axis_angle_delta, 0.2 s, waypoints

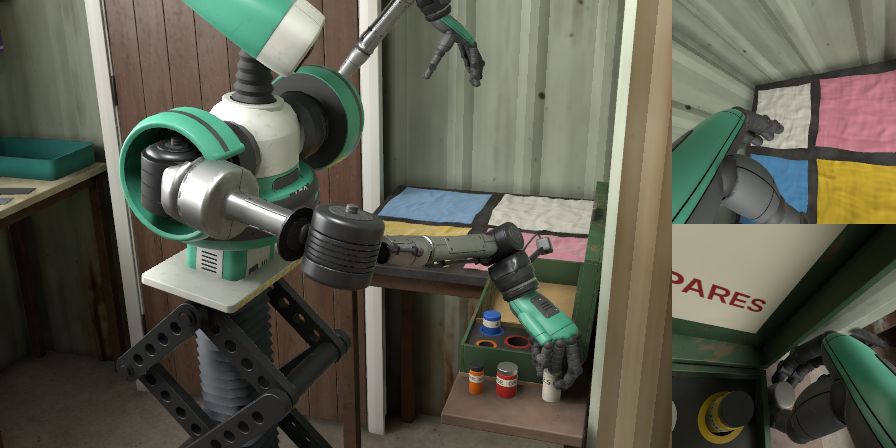R 560 11 823, 0 0 -100, 93 -37 0, 21, tips 15 28 124, 24 64 125, 6 64 126, -10 40 62, -21 40 56. L 191 590 1172, -15 -13 -98, -76 -62 20, 96, tips 15 12 123, 21 -106 124, 4 -106 125, -13 -107 122, -28 -104 102. Base. Camera 770 -1115 1487, -43 83 -34, 89 45 -3

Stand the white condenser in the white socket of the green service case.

right position: 0.0 0.0 0.0; gripper: 0.6; thumb: 0.1 1.5 -0.4; index: -0.1 -0.7 -0.2; middle: 0.0 -0.8 -0.3; ring: 0.0 0.0 -0.3; little: 0.0 0.0 -0.2
left position: 0.0 0.0 0.0
